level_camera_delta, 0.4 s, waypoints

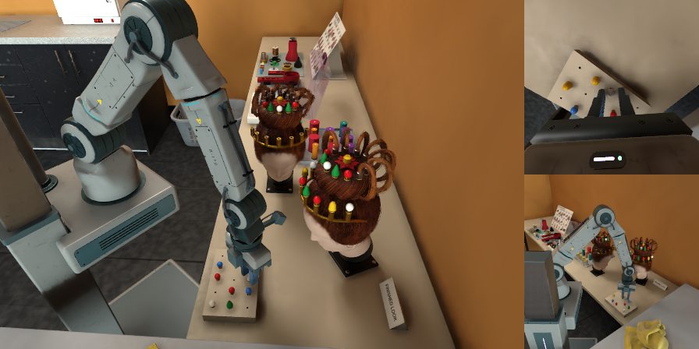R -46 683 491, 0 100 0, 63 0 -78, 24. Base. Camera 674, -1 61 79, 100 2 0

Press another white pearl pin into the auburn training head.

R500507500500500500500 B500500500
